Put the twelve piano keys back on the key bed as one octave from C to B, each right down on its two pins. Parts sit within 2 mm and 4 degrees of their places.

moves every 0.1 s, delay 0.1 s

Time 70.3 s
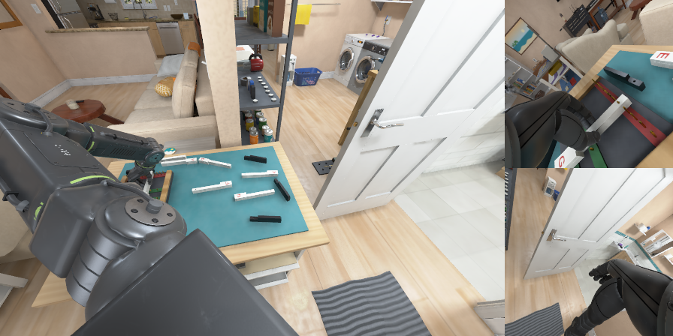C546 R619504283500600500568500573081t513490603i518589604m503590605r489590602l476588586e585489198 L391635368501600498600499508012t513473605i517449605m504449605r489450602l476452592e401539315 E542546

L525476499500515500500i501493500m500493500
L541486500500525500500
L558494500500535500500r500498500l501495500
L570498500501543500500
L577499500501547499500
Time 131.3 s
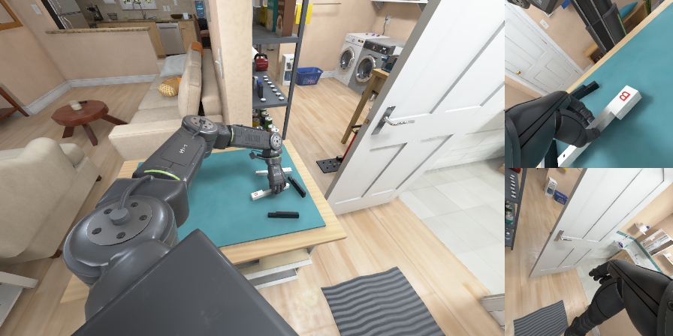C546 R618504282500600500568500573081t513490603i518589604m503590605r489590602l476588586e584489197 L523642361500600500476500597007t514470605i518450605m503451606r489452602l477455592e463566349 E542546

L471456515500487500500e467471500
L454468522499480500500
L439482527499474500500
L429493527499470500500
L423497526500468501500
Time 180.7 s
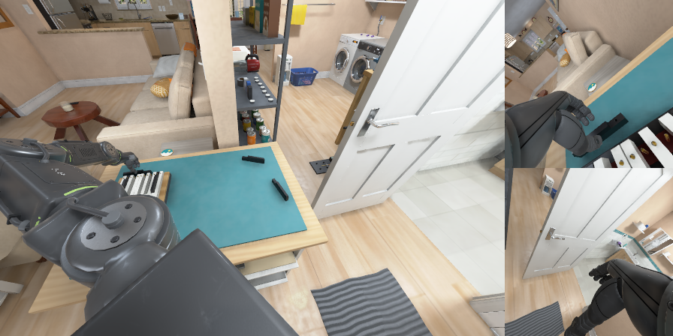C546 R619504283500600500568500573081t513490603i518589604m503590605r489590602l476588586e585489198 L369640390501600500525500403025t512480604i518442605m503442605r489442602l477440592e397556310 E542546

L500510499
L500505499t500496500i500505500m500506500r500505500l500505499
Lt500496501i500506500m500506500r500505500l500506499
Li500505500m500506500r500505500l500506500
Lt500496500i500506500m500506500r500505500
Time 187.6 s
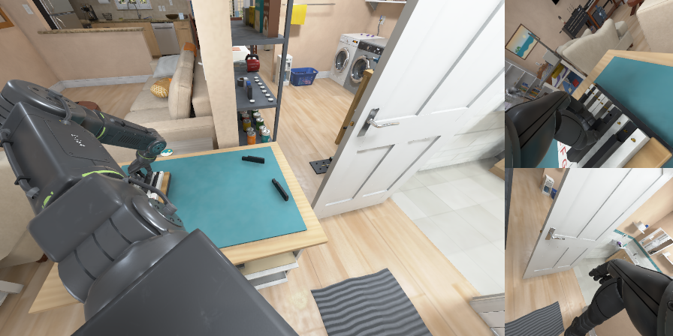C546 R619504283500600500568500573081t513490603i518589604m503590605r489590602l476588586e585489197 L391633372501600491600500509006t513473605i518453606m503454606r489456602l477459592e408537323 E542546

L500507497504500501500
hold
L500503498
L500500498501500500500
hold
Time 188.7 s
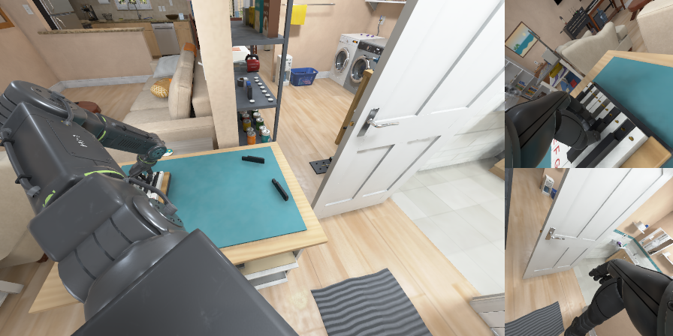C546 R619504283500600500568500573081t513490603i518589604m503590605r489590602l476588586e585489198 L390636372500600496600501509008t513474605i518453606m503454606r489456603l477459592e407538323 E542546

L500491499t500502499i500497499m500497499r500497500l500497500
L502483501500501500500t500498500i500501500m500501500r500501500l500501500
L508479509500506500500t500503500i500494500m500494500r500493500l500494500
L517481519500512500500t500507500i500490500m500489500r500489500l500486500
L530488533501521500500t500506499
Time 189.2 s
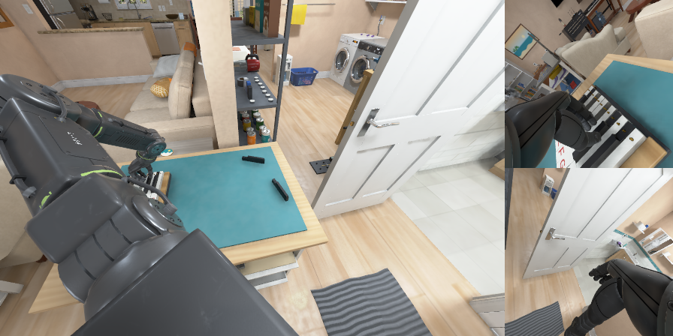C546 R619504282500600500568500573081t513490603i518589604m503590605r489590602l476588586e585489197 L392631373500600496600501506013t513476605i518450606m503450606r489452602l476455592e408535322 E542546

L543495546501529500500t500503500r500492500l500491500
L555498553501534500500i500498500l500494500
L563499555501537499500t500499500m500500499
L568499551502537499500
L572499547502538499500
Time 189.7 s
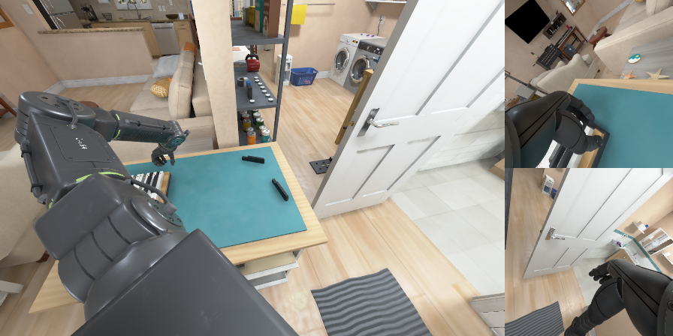C546 R619504283500600500568500573081t513490603i518589604m503590605r489590602l476588586e585489197 L412629392498600496593500464026t513480605i518442606m503442605r489441602l476441592e409542326 E542546

L576499542502537499500
L579499538502537499500
L581499533502536499500
L583499528502536499500
L585499522502536499500
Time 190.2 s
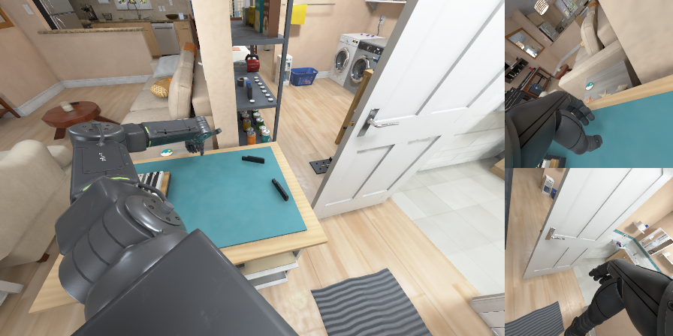C546 R619504282500600500568500573081t513490603i518589604m503590605r489590602l476588586e585489197 L447629410498600498558500419025t513480604i518442606m503442605r489441602l476440592e417563333 E542546

L586499516501536499500
L588499510501536498500
L588499505501535498500e536525514
L588499500501535498500e537520514
L586500495501534499500
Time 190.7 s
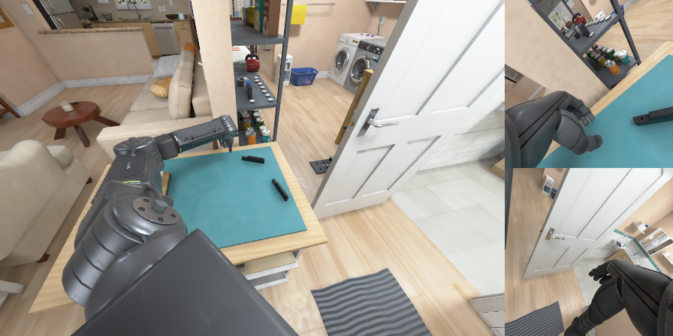C546 R619504282500600500568500573081t513490603i518589604m503590605r489590602l476588586e584489197 L479629414499600499517500401025t513480604i518442606m503442605r489441602l476440592e428574337 E542546

L576503492501530499500
L562508490501525499500
L542513491500517499500
L524517494500510499500
L511513496
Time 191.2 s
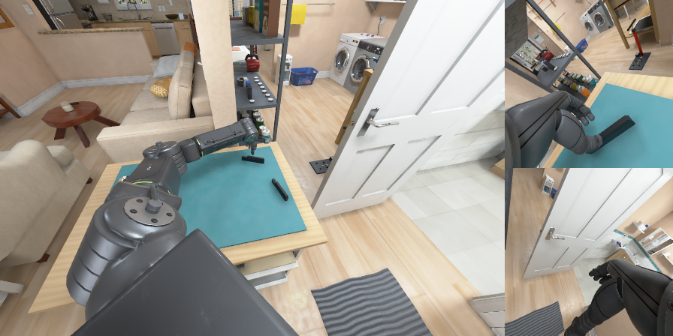C546 R618504282500600500568500573081t513490603i518589604m503590605r489590602l476588586e584489197 L506633411499600500480500402025t513480604i518442606m503442605r489441602l476440592e442581341 E542546

hold
L501502498
hold
hold
hold
L499506501
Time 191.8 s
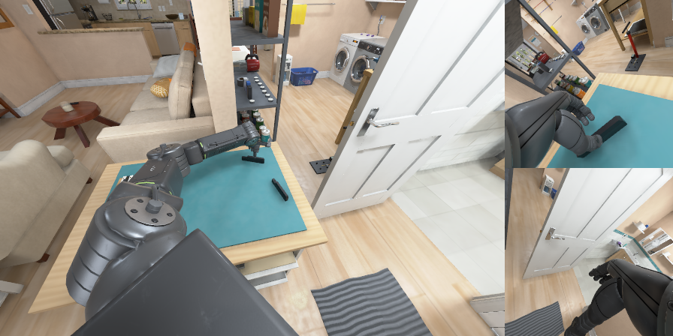C546 R618504282500600500568500573081t513490603i518589604m503590605r489590602l476588586e584489197 L507635411500600500478500402025t513480604i518442606m503442605r489441602l476440592e442582341 E542546

L498512502
L498517502
L498517501t500497500i500504500m500502500r500504500l500503500
L499515500t500495500i500506500m500504500r500506500l500506500
L500511499i500506499
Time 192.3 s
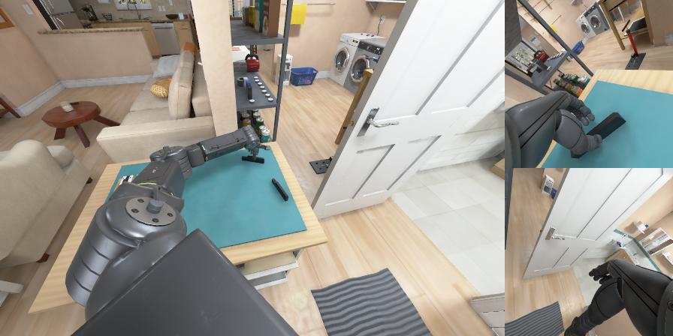C546 R618504282500600500568500573081t513490603i518589604m503590605r489590602l476588586e584489197 L506641412500600500478500402021t513477604i518445606m503443605r489444603l476443592e444585340 E542546

Lt500496500i500506499m500504500r500506500l501506499
Lt500496500i500506500m500504500r500506500l501507499
Lt500496500i500504500m500504500r500506500
Lt500496500i500504500m500504500r500506500l500504500
Lt500501500i500505500m500504500r500502499l500504500
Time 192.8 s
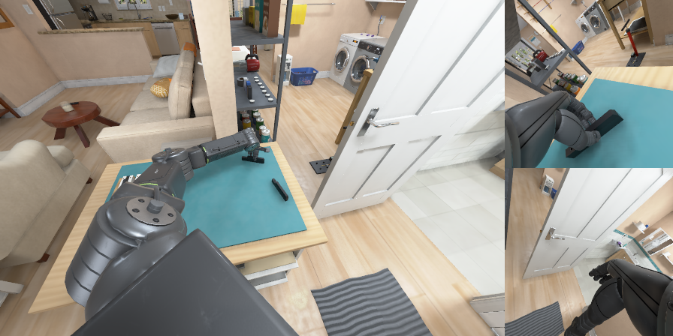C546 R618504282500600500568500573081t513490603i518589604m503590605r489590602l476588586e584489197 L507643412500600500478500402011t513473605i518451605m503449605r489451603l477451591e445585340 E542546

Li500501500m500504500l500504500
Lm500505500l500504500
Li500499499m500505500
Lt500497500i500502500m500499500l500502500
Lt500492498i500504499m500500499
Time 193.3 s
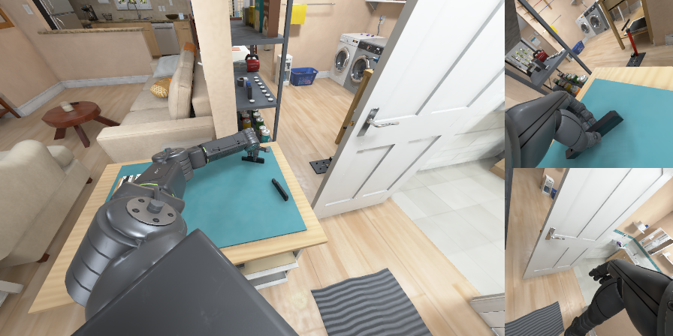C546 R618504282500600500568500573081t513490603i518589604m503590605r489590602l476588586e584489197 L507643412500600500478500402010t513476605i518453605m503454606r489453602l477456591e445585340 E542546

L499495499t501487496i499506498m500501498
L499487499t501486495i499507497m500504498r501501500
L498474498500501499500t501488496
L496460497500504499500i500509497
L489456494499512500500
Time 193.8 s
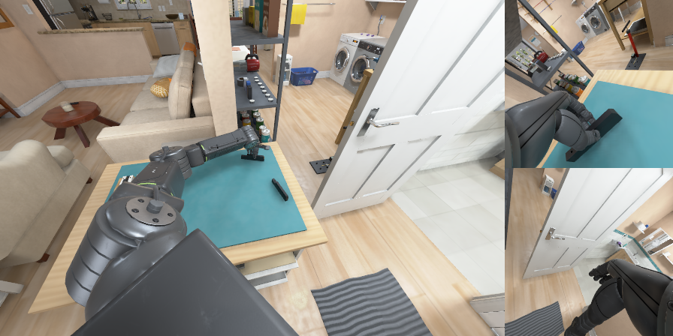C546 R618504282500600500568500573081t513490603i518589604m503590605r489590602l476588586e584489197 L506638412500600500478500402007t513472604i517453605m503453605r490453602l477457591e443584340 E542546

L479461491499523500500
L467473486498535501500
L456486482497546501500
L449494480497554501500
L446496479498557501500
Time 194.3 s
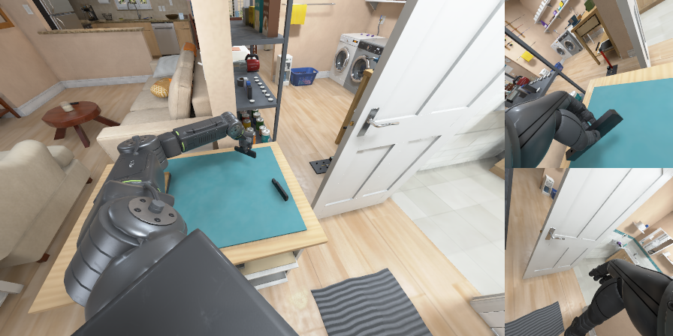C546 R618504282500600500568500573081t513490603i518589604m503590605r489590602l476588586e584489197 L493626406497600497434496425007t513473604i518454606m503453605r490453602l477457591e426571337 E542546

L445496480499559500500
L446497479499559500500
L449497479499558500500
L452498480499554500500
L460498482499546501500
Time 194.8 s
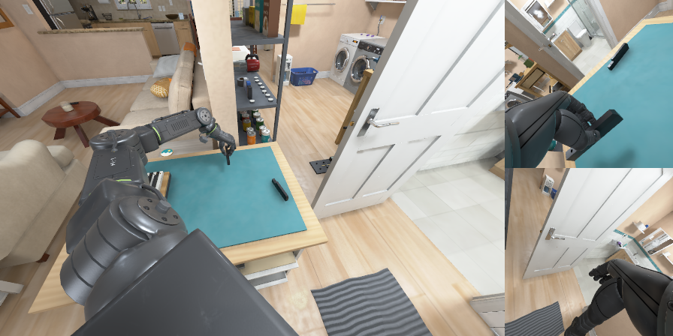C546 R619504282500600500568500573081t513490603i518589604m503590605r489590602l476588586e585489197 L471626399494600500400494497007t513473604i518454606m503453605r490453602l477457591e420567335 E542546

L470499486500534501500
L481499490500521501500
hold
L496499497499504500500
hold
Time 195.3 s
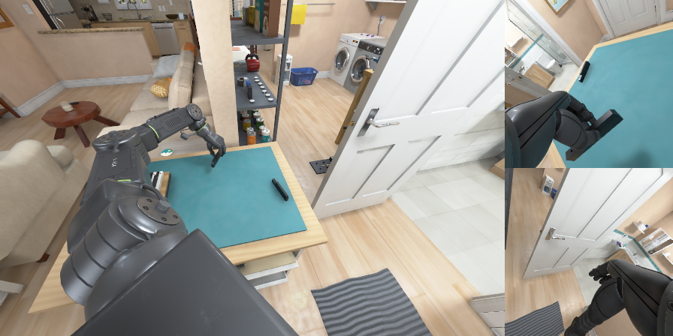C546 R619504282500600500568500573081t513490603i518589604m503590605r489590602l476588586e585489197 L462626396494600502404493528007t513473604i518454606m503453605r490453602l477457591e421568335 E542546

hold
L500499498
B500500501
B497502511
B492505528
B488509545
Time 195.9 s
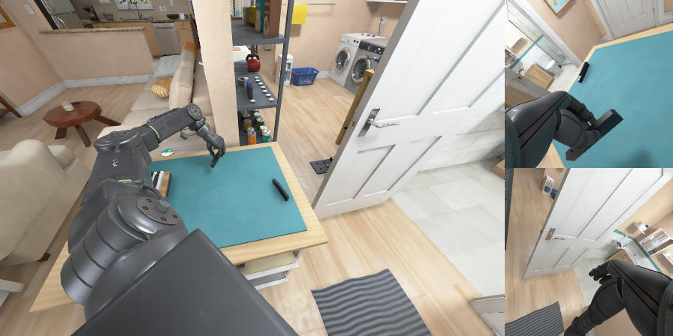C546 R619504282500600500568500573081t513490603i518589604m503590605r489590602l476588586e584489197 L462626396494600501404493529007t513473604i518454606m503453605r490453602l477457591e421568335 E542546

B486511555
B485510556
B487508547
B492506530
B497503515
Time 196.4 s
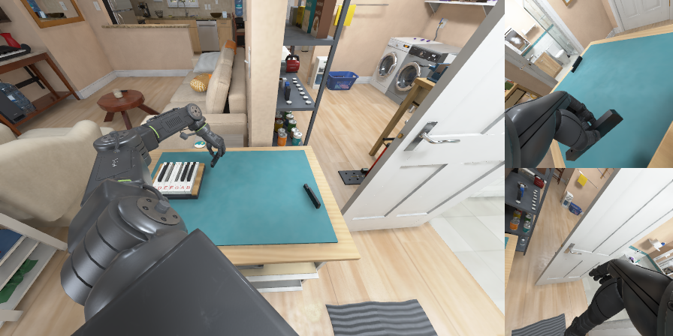C546 R619504282501600500568500573081t513490603i518589604m503590605r489590602l476588586e586489197 L463626396494600501404494528007t513473604i518454606m503453605r490453602l477457591e422568334 E542546

B497504517
B493507532
Lt501489497r500502499 B489511548
B487513556
B488513554
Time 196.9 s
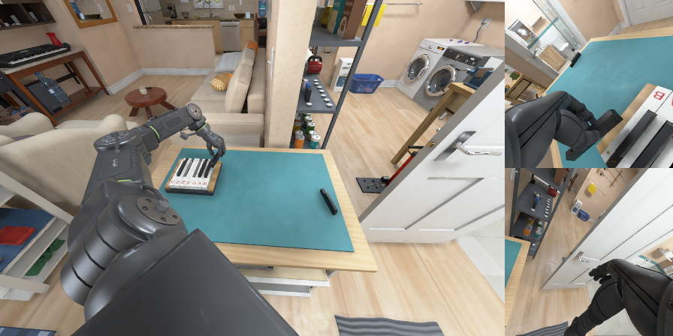C546 R618505282500600500568500573081t513490603i518589604m503590605r489590602l476588586e582489199 L461626396493600501404493528007t513473604i518454606m503453605r490453602l477457591e416568334 E542546

B491510544
B495506526
hold
hold
hold
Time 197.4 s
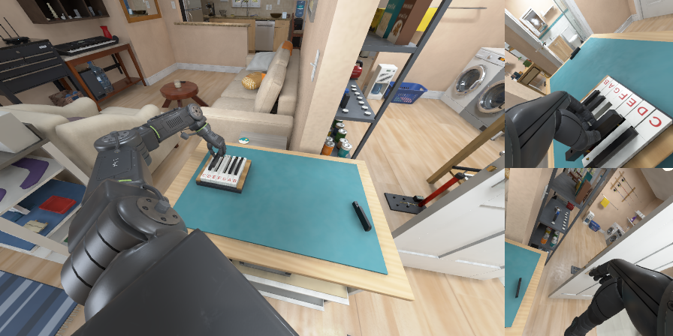C546 R619504282500600500568500573081t513490603i518589604m503590605r489590602l476588586e585489197 L463626396494600501404494529007t513473604i518454605m503453605r490454602l477457591e422568335 E542546

hold
hold
hold
hold
hold
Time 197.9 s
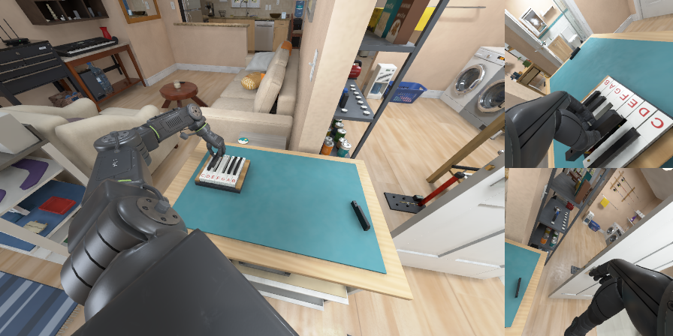C546 R619504282500600500568500573081t513490603i518589604m503590605r489590602l476588586e585489197 L462626396494600501404494528007t513473604i518454605m503453605r490454602l477457591e422568335 E542546

hold
hold
hold
L499505499499499498500
L499511499498497496500e503502500
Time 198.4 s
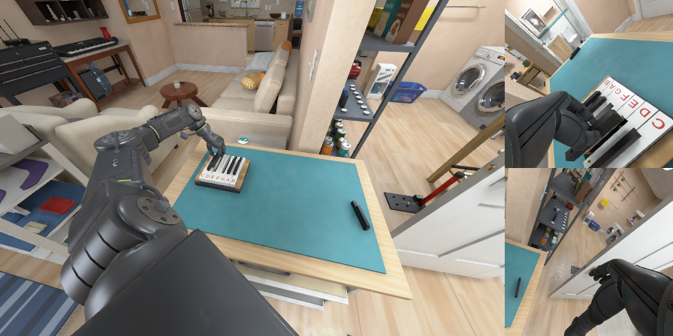C546 R619504282500600500568500573081t513490603i518589604m503590605r489590602l476588586e585489197 L462626396494600501404494528007t513473604i518454605m503453605r490454602l477457591e422568335 E542546

L500512499498497496500e504504501
L500508499m501503499r499500500
L500506499499500499500
L500505498498500500500
hold
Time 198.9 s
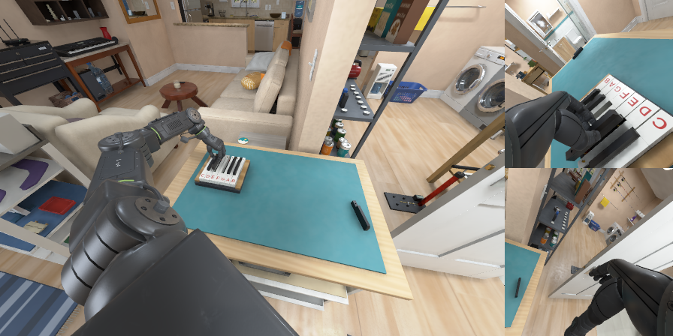C546 R619504282500600500568500573081t513490603i518589604m503590605r489590602l476588586e585489197 L462630396498600499404498526007t513473604i518454605m504453605r489453602l477457591e423570336 E542546

L500501499
hold
hold
hold
hold
L501499499501499499500
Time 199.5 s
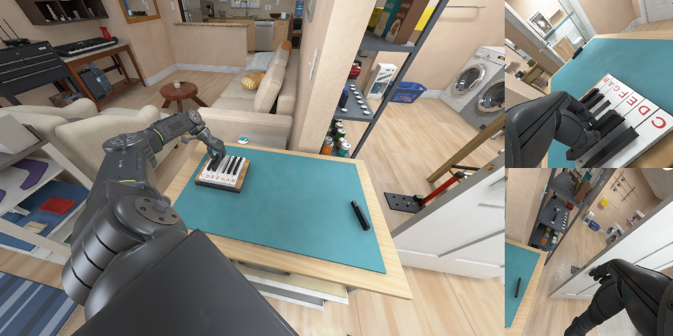C546 R619504282500600500568500573081t513490603i518589604m503590605r489590602l476588586e585489197 L462631396498600497403498526007t513473604i518454605m504453605r489453602l477457591e424571336 E542546

L501500499500498499500
L501501499499499500500e504500503
L500502499498499500500e506501504
L500504499499500500500e505500503
L500505498501500500500e501500501
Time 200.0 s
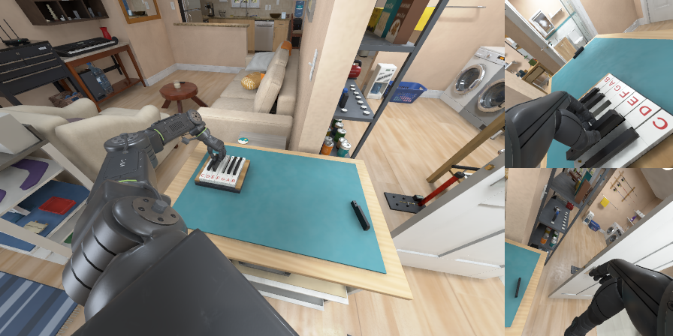C546 R619504282500600500568500573081t513490603i518589604m503590605r489590602l476588586e585489197 L462632396498600496403499525007t513473604i518454605m504453605r489453602l477457591e425571337 E542546

L500506498503500500500e498499499
L499506497504500499500e495499497
L499507497504500499500e495499496
L500506497504500499500
L500505498
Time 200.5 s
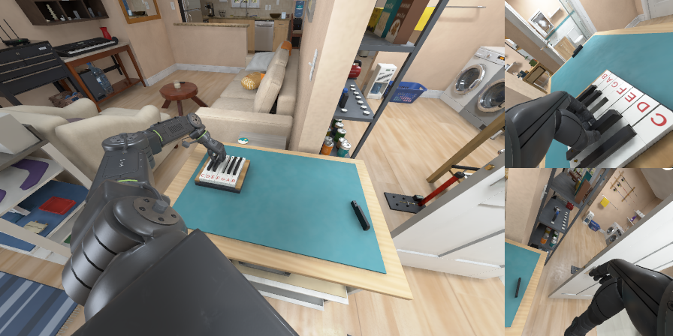C546 R619504282500600500568500573081t513490603i518589604m503590605r489590602l476588586e585489197 L462635396499600500403499525007t513473604i518454605m504453605r489453602l477457591e424570336 E542546

L500502498t500489497i498509496r501501500
L500500498501500500500
hold
hold
hold
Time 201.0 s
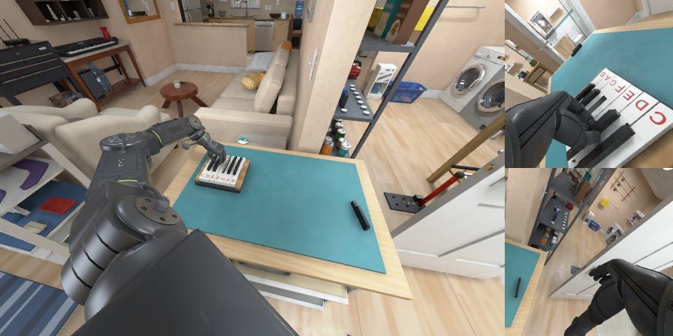C546 R619504282500600500568500573081t513490603i518589604m503590605r489590602l476588586e585489197 L462636396499600502403499525007t513473605i517454605m504454605r490454602l477457591e423570335 E542546

L500500499t500492498i500505498m500502499
Lt500498500i500502500m500501500
Lt500501500i500499500m500499500r500499500l500499500
L500497498t500501500i500499500m500498500r500498500l500498500
L500490498t500502500i500497500m500497500r500497500l500497500
L502482498t500499500i500501500m500501500r500500501l500501500
L511479494t500502500i500496500m500496500r500496500l500496500
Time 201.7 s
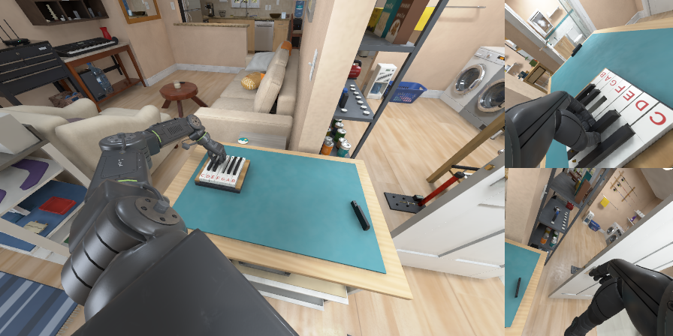C546 R619504282500600500568500573081t513490603i518589604m503590605r489590602l476588586e585489197 L462634396499600502403499525011t512476605i517452605m504451605r490452602l477455591e422569335 E542546

L523481488500499500500t500506500i500490500m500491500r500491500l500486500
L541488480500498500500t500505500
L557493473500497499500t500503500i501493500r500493500
L569497468500496499500i501497500l500495500
L576499464500496499500
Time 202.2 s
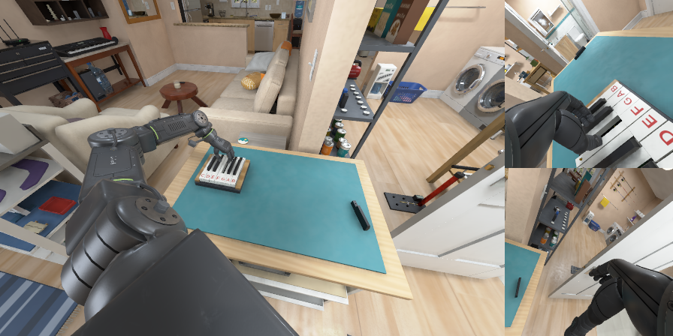C546 R619504282500600500568500573081t513490603i518589604m503590605r489590602l476588586e585489197 L473629391499600502403498523025t512480605i517443605m504443605r490443602l477442592e420566334 E542546

L579499463499496499500
L580499463499496499500e522518510
L580498463500495499500e528520512
L580499463500495499500e533521513
L581499463500496499500
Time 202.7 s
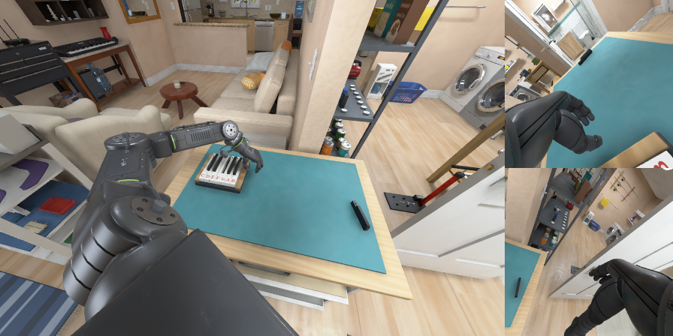C546 R619504282500600500568500573081t513490603i518589604m503590605r489590602l476588586e584489197 L508629374498600501401498516025t512480605i518442605m504442605r490442602l477440592e428573338 E542546

L580498463500496499500
L580498463500496499500
L580498463500496499500
L580499463500495499500
L580499463500495499500
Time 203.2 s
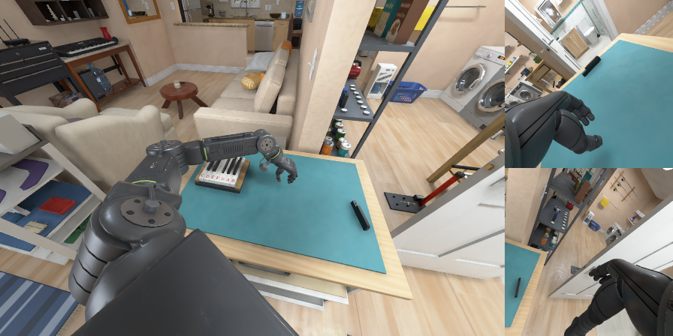C546 R618504282500600500568500573081t513490603i518589604m503590605r489590602l476588586e584489197 L537629361499600501401499511025t512480605i518442605m504442605r490442602l477440592e445581342 E542546

L579499463501495499500
L579499463501496499500
L579499463501496499500e574508490
L579499463500496499500e576503485
L579499464500496499500
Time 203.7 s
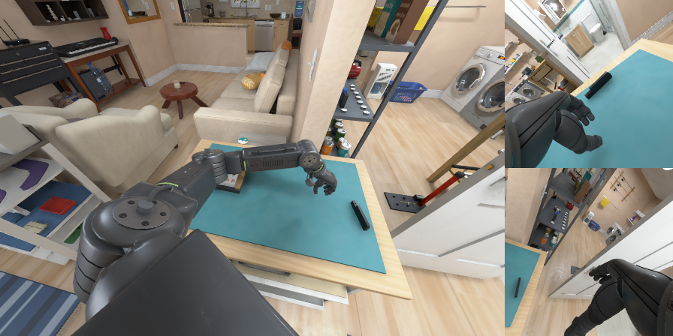C546 R618504282500600500568500573081t513490603i518589604m503590605r489590602l476588586e584489197 L573629344499600500400499504025t512480605i518442605m504442605r490442602l477440592e479588340 E542546

L576499465501496499500
L567503469501496499500
L554508474
L536514482501498499500
L520517490
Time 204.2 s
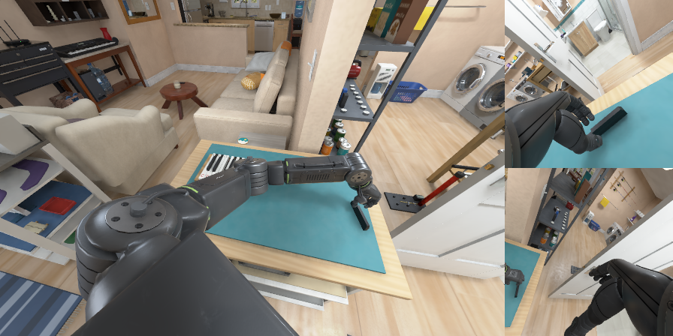C546 R618505282500600500568500573081t513490603i518589604m503590605r489590602l476588586e584489197 L601631331500600500400500499025t512480605i518442605m504442605r490442602l477440592e504587328 E542546

L507514496
L501508499
L499503500500499500500
hold
hold
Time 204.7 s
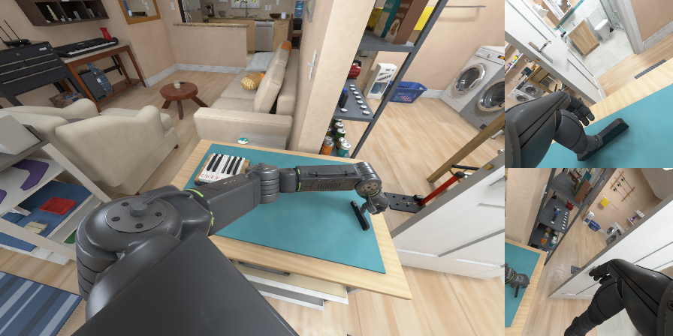C546 R618504282500600500568500573081t513490603i518589604m503590605r489590602l476588586e584489197 L605635329500600500400500498025t512480605i518442605m504442605r490442602l477440592e507588326 E542546

hold
hold
L498499500
L497499501
hold
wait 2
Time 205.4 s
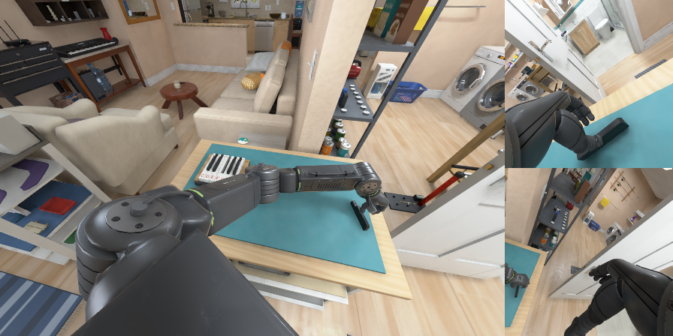C546 R618505282500600500568500573081t513490603i518589604m503590605r489590602l476588586e584489197 L605635330500600500400500498025t512480605i518442605m504442605r490442602l477440592e507588326 E542546

hold
L498506501
L498513502
L498518501
L498517500t500495500i500503500m500503500r500503500l500503500
L498514500t500492500i500505500m500505500r500505500l500505500
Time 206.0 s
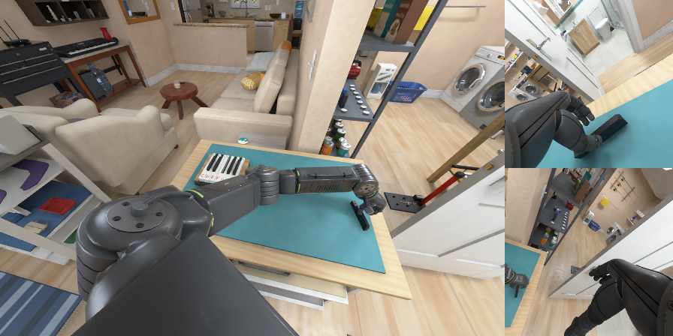C546 R618504282500600500568500573081t513490603i518589604m503590605r489590602l476588586e584489197 L604639330500600500400500498025t512480605i518442605m504442605r490442602l477440592e507590325 E542546

L499510500i500505500l500505500
Lt500493500i500505500m500505500r500505500l500505500
L499502499t500494500i500505500m500505500r500505500l500505500
Lt500494500i500505500m500505500r500505500l500505500
Lt500499499i500506500r500505500l500505500
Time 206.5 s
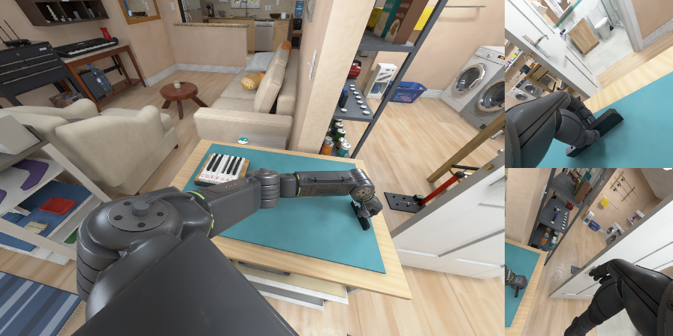C546 R618504282500600500568500573081t513490603i518589604m503590605r489590602l476588586e584489197 L604643330500600500400500498009t512471605i518449606m504449606r490449602l477448592e507591324 E542546

Li500506500m500500499r500500499l500505500
Lt501491497i500502499m500501499r500501500l500505500
Lt501485496i500503498m500502499
Lt502481494i499505497m500504499r500501500
Lt501484495r500503499
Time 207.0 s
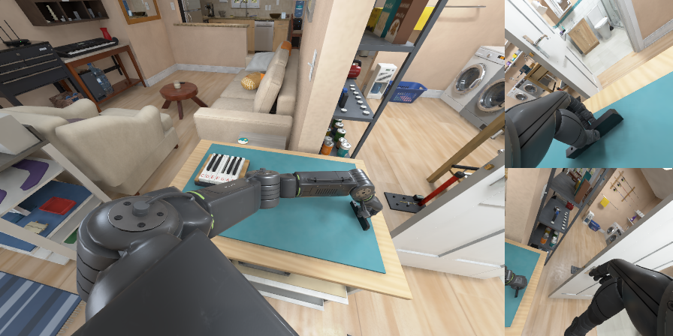C546 R618505282500600500568500573081t513490603i518589604m503590605r489590602l476588586e584489197 L604643330500600500400500498007t512470605i518450606m504450605r489450603l476454592e507591324 E542546

Lt501486495i499508497m500505498
L498494500
L498484500
L496470501
L491457503500501500500
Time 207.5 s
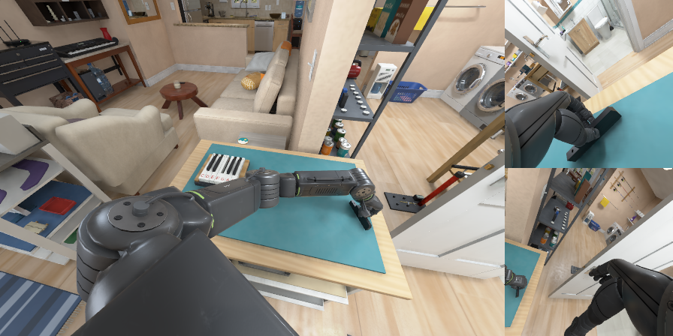C546 R618505282500600500568500573081t513490603i518589604m503590605r489590602l476588586e584489197 L604641330500600500400500498006t513469605i517450606m503451605r489451602l477455592e507590324 E542546

L478455509500502500500e479486524
L461464517500503500500e463489530
L443478525500504500500e446497531
L429489532499505499500e434501529
L421495535499505500500t499487496e426501525
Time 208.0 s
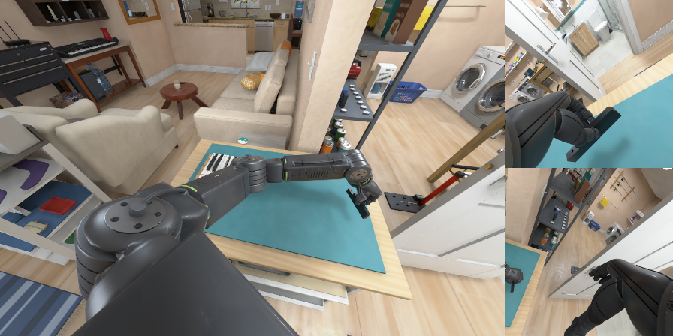C546 R618504282500600500568500573081t513490603i518589604m503590605r489590602l476588586e584489197 L591626336501600501400501501006t513469605i517450606m503451605r489452602l477455592e490587337 E542546

L418498536499505500500e424497520
L418499536499506500500
L418500536499506500500
L418500536500506500500
L417500536500505500500
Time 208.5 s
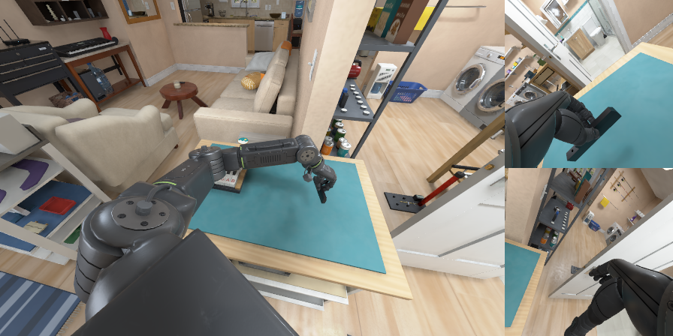C546 R618504282500600500568500573081t513490603i518589604m503590605r489590602l476588586e584489197 L563625350502600500400502508007t513469605i517450606m503451605r489452602l477455592e465586343 E542546

L418500537500506500500
L417500537499506500500
L418499537499506500500
L418499537499505500500
L418499536500505500500
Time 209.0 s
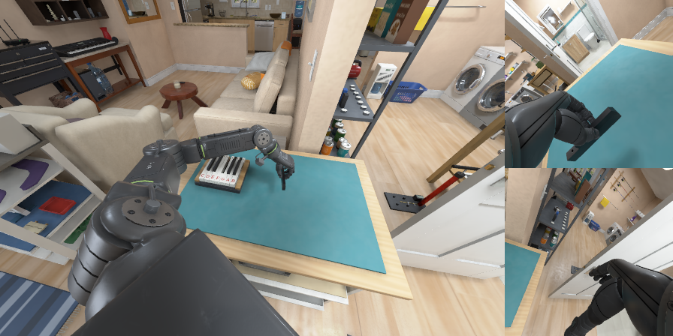C546 R618504282500600500568500573081t513490603i518589604m503590605r489590602l476588586e584489197 L529625366503600500401503516007t512469605i517450606m503451605r489452602l477455592e438578341 E542546

L418499536500505500500
L418499536500505499500
L418499537500506499500
L421499536500505499500e487486495
L425499533500505500500
